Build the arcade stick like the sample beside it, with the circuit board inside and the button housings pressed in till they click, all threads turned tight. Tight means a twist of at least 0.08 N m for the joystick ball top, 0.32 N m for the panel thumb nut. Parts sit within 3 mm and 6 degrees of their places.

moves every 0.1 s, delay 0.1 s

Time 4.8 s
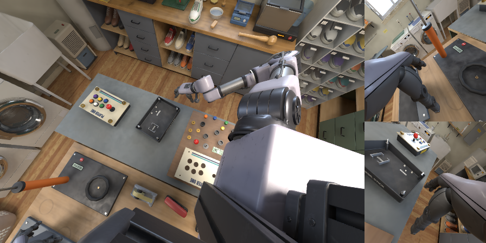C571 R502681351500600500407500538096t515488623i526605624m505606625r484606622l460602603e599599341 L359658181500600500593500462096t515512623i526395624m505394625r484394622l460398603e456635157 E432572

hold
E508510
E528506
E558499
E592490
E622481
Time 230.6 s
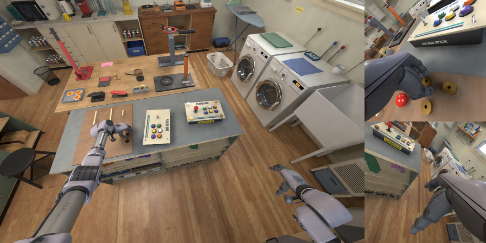C557 R614668267500600500521500598096t515488623i526605624m505606625r484606622l460602603e621608163 L395711355500600500442500419028t515475624i522432625m505432625r489460566l473463559e406632267 E511557

Lt500496500i500505500m500504500
L500500500500499500500t500501500i500505500m500504500
L500500500500498500500i500500499m500504500
Li500499500m500505500
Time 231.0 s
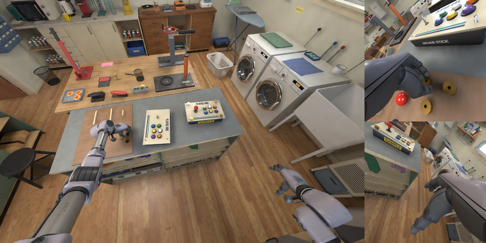C557 R614668267500600500521500598096t515488623i526605624m505606625r484606622l460602603e621608163 L395710355500600500443500418022t515473625i522436626m505436625r489460566l473463559e406633266 E511557

L500501500500499500500i500498500m500505500
L500500500500498500500t500494499i500503500m500501499
Lt501488498i499506499m500501499r500500497l500500498
L501499500500498500500
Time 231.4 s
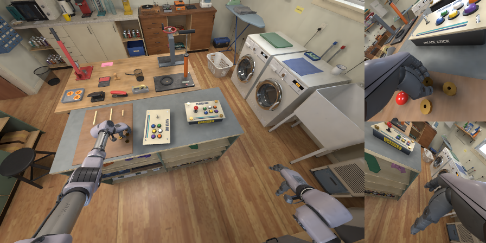C557 R614668267500600500521500598096t515488623i526605624m505606625r484606622l460602603e621608163 L395711355500600500446500416022t515475624i522435626m505440625r489460566l473463559e406634265 E511557

L502489500500495500500i500505499m500503499r500500497l500500497
L505480498500490500500t501490497i499507497m500505497r500500497
L509480495500480500500t501488497i499509497m500506497r500500497l500500498
L515485494500471500500t501486496m500507497r500500497l500500498
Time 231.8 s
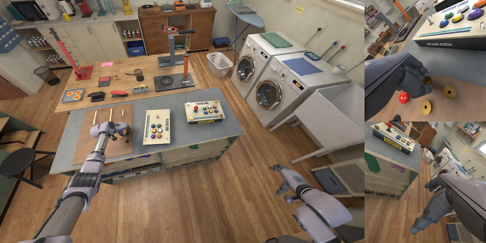C557 R614668267500600500521500598096t515488623i526605624m505606625r484606622l460602603e621608163 L396706354500600499452499412019t515471624i522436626m505439625r489460563l473462557e404637259 E511557

L519489493501466499500t501484495i499509497r500500497l500500498
L519491493501465499500t502482494i499510497m500507497l500500498
L518493493500465500500r500499497l500499498
L519495493500464500500l500499498
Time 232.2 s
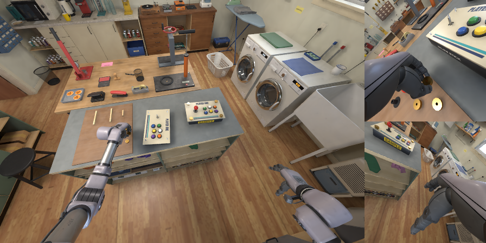C557 R614668267500600500521500598096t515488623i526605624m505606625r484606622l460602603e621608163 L403701352500600500496500400018t515471624i522437625m505440624r489460559l473462554e408646247 E511557

L518495493500465500500i499511497l500499498
L518495493500465500500t502483495r500499499
L518494493499464500500
L518495493499464500500r500498499l500499499
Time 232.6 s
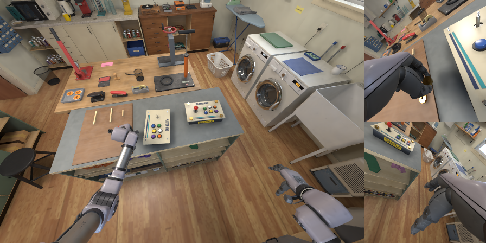C557 R614668267500600500521500598096t515488623i526605624m505606625r484606622l460602603e621608163 L410698348501600500545500411017t515471624i522437625m505440624r488459557l473461552e422651244 E511557

L518495494499464501500
L518496493499465501500
L518495493499466500500
L518495493499465500500
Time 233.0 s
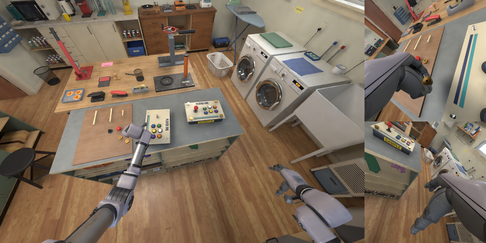C557 R614668267500600500521500598096t515488623i526605624m505606625r484606622l460602603e621608163 L417696345500600500583500445018t515471624i522437626m505440624r488457556l472460551e436651249 E511557

L518494494499465500500
L519494493499464500500
L518495493499464500500
L518495493499465500500
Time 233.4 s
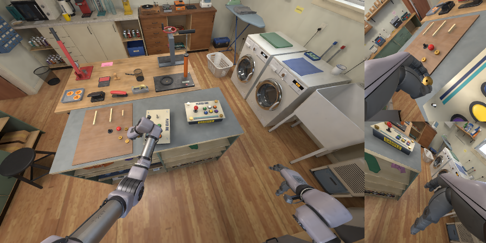C557 R614668267500600500521500598096t515488623i526605624m505606625r484606622l460602603e621608163 L425694342500600501600500492018t515471624i522437626m505440624r488457556l472460551e447646258 E511557

L518494493499466499500
L518495493499466499500
L516500494499469499500
L513504494499474499500
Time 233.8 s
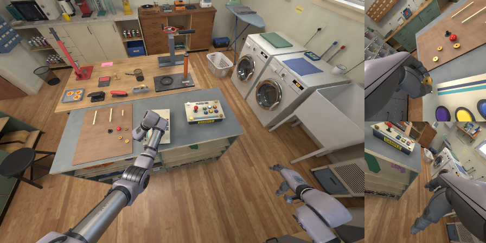C557 R614668267500600500521500598096t515488623i526605624m505606625r484606622l460602603e621608163 L433691339500600501588500547018t515471624i522437626m505440624r488457556l472460551e453636270 E511557

L507504496499484500500
hold
L501500500t502486496i499510497m500505498l500499500
Lt501489497i499508497m500504498
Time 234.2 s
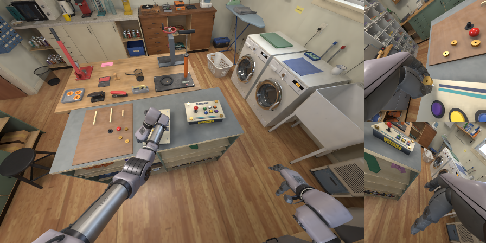C557 R614668267500600500521500598096t515488623i526605624m505606625r484606622l460602603e621608163 L435692337499600500578500563018t515471624i522437626m505440624r488457556l472460551e454632273 E511557

L500500500
L500502500m500504499
L500505499
L501506499500500499500
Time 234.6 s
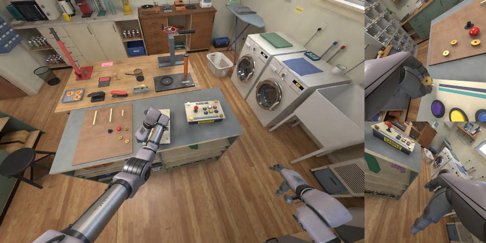C557 R614668267500600500521500598096t515488623i526605624m505606625r484606622l460602603e621608163 L435693337500600500578500563018t514471624i522437625m505439624r488457556l472460551e454633273 E511557

L501506499
L500504500
L499502501
L499503501t502488497
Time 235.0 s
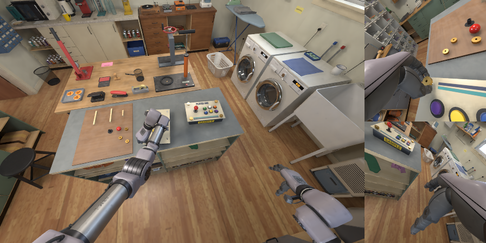C557 R614668267500600500521500598096t515488623i526605624m505606625r484606622l460602603e621608163 L436695337500600500578500563018t514471624i522437625m505439625r488457556l472460551e454632273 E511557

L500504500t502487497m500505498
L501503500t502488497
L500503500m500504498
L500505500
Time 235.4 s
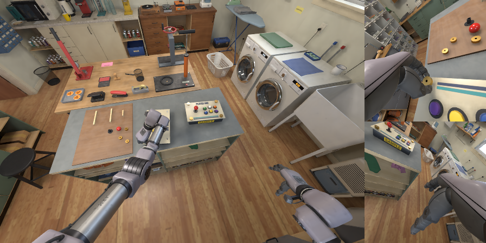C557 R614668267500600500521500598096t515488623i526605624m505606625r484606622l460602603e621608163 L436696337500600500578500563018t515471624i522437625m505439625r488457556l472460551e454632274 E511557

L500505500
hold
Lt502487497m500505498
Lt502488497m500504498
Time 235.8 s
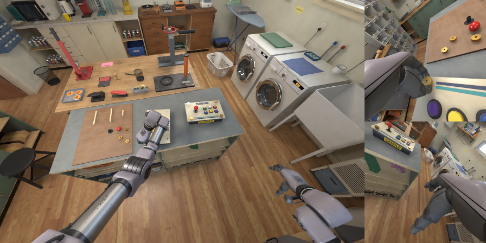C557 R614668267500600500521500598096t515488623i526605624m505606625r484606622l460602603e621608163 L435698337500600500578500563018t515471624i522437625m505439625r488457556l472460551e454631274 E511557

hold
L501500500500503500500t502484495i499510497m500506497
L500500500500510500500t502483495i499511497
L500501501500522500500m500507498
L500501501500538500500
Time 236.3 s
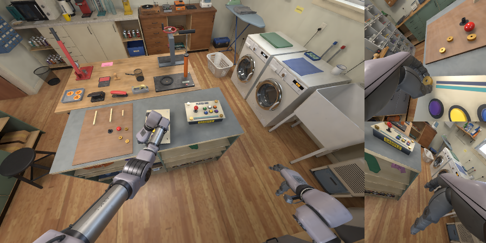C557 R614668267500600500521500598096t515488623i526605624m505606625r484606622l460602603e621608163 L435698337501600500584500555018t515471624i522436625m505439624r488457556l472460551e454633273 E511557

L500501501501550500500t502482494i499512496m500508497
L501501500501555500500t502479493i499514495m500509496
L501500500501556500500t503476492i499515495m500510495
L501500501501556500500t503475491i499516494m500511495
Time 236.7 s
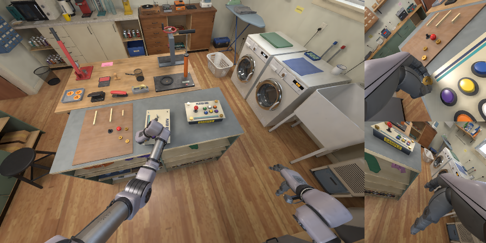C557 R614668267500600500521500598096t515488623i526605624m505606625r484606622l460602603e621608163 L435698337501600499599499486017t515470624i522436625m505440625r488457556l472460551e454646255 E511557

L501500501501556500500
L501500500501557500500t503476491
L502500500501556500500
L502500500501555500500
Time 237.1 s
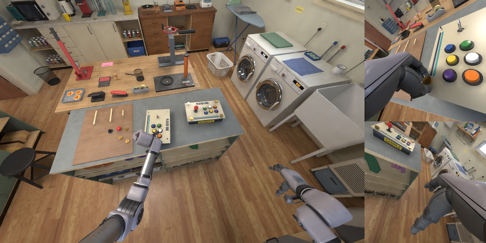C557 R614668267500600500521500598096t515488623i526605624m505606625r484606622l460602603e621608163 L435698337500600499551500414017t514470624i522437625m505439625r488457556l472460551e443656235 E511557

L502500500500556499500
L502500500500556499500
L502500500500557499500
L502500499500557499500
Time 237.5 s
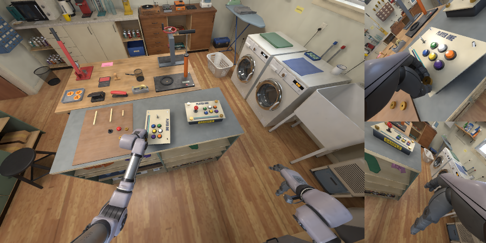C557 R614668267500600500521500598096t515488623i526605624m505606625r484606622l460602603e621608163 L435698337499600500483500401017t514470624i522437625m505439625r488457556l472460551e430656233 E511557

L501500499499557499500
L501500499499556499500
L501500499499555499500
L501500499499555499500
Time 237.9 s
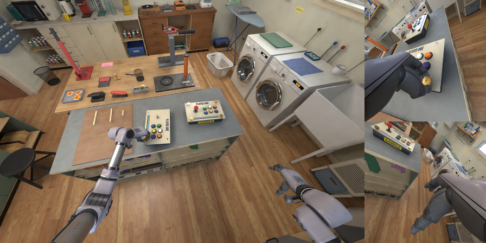C557 R614668267500600500521500598096t515488623i526605624m505606625r484606622l460602603e621608163 L435698338499600500417499445017t514470624i522437625m505440625r488457556l472460551e414650244 E511557

L501500499499556499500
L501500499500557500500
L500500499500552500500
L500500499499544500500
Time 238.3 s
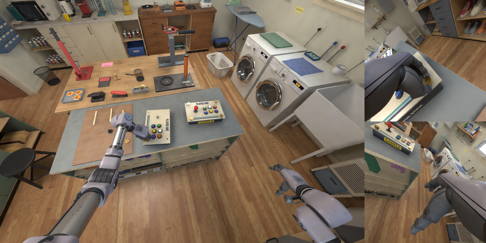C557 R614668267500600500521500598096t515488623i526605624m505606625r484606622l460602603e621608162 L435698338500600501402500522017t514471624i522437625m505440624r488457556l472460551e420639265 E511557

L500500499499538501500t505475491i499515495
L500500499500533501500
L500500498500521501500
hold
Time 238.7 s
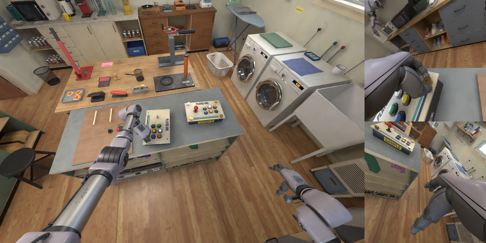C557 R614668267500600500521500598096t515488623i526605624m505606625r484606622l460602603e621608162 L436698338501600500426500568017t516471624i522437625m505441624r488457556l472460551e432623283 E511557

hold
hold
L499501499499498500500t501486496i499507498m500504498
Lt501500500i500500501m500501500
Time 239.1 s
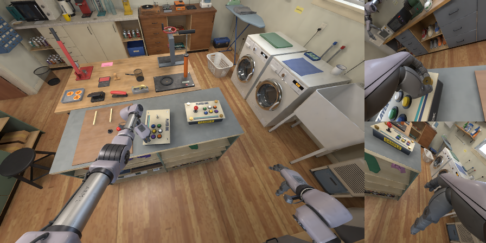C557 R614668267500600500521500598096t515488623i526605624m505606625r484606622l460602603e621608163 L436698337500600500428500570017t516471624i522438625m505441624r488457556l472460551e434621285 E511557

L499501499500497500500t500501500i500499500m500499500
L499501499500494501500
L498501500500481501500i500499499m500499499
L498501500500467500500t501500500i500498500m500499500
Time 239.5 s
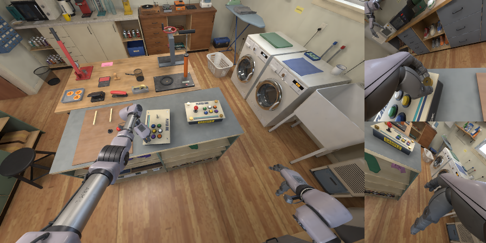C557 R614668268500600500521500598096t515488623i526605624m505606625r484606622l460602603e621608163 L436698338500600500420500560021t515474624i522436625m505439625r488457556l472460551e431625281 E511557

L498501499500458500500t501504500i500495500m500494500
L499501500500451500500t501505500i501494500m500491500r500502505l500502504
L500500500501446500500t500503500i500496500m500491500r500501505l500501504
L500500499501445499500t499500500m500496501r500501505l500501504
